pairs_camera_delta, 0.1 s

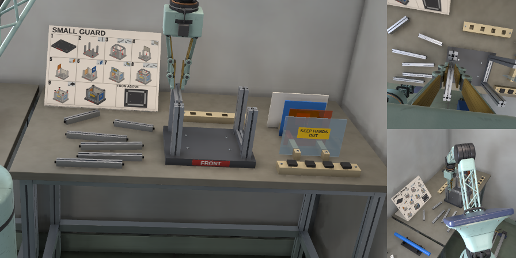R -52 -155 1823, -9 89 44, 99 5 11, 19. Base. Camera 888, 9 -89 -44

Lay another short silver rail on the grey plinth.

position x=-1 y=+6 z=+3 rotation rx=-0.4 ry=+0.1 rz=-0.1 grip=-19 | base forward=+0 left=+0 turn_left=+0.0
